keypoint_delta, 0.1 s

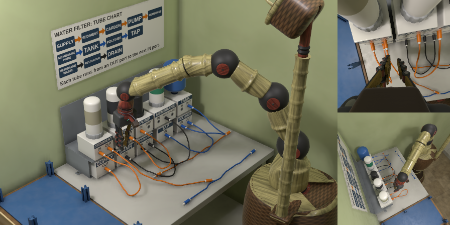R -198 1232 1863, -10 98 14, 78 0 62, 20. Camera 1418, 0 50 87, 100 0 0

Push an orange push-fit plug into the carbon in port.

R552502493505501515516501496
